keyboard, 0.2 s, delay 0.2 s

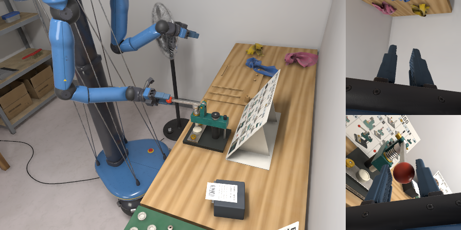R -91 741 1074, 90 -4 -42, -21 -90 -37, 42. L 73 609 1531, 81 43 39, -43 0 90, 24. Base. Camera 1717, -6 61 79, 100 10 0

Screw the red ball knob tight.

R> r1 x40
